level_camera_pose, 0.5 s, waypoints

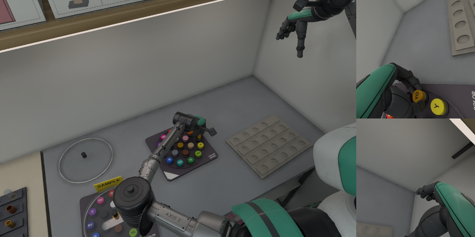R 354 397 689, 0 100 0, -24 0 97, 96, tips 15 -12 123, 21 106 124, 4 106 125, -13 107 122, -28 104 102. L 64 788 624, -1 100 1, -46 0 -89, 18, tips 15 -29 124, 24 -62 125, 6 -63 125, -10 -43 56, -22 -42 51. Base. Camera 821, -2 73 68, 100 3 0
R589599422500600500476500597096t500500500i500500500m500500500r500500500l500500500 L516697406499600501454500411018t500500500i500500500m500500500r500500500l500500500 B500500500

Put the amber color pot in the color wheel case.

L516698406500600501454500411017t500501500i500499500m500499500l501501501
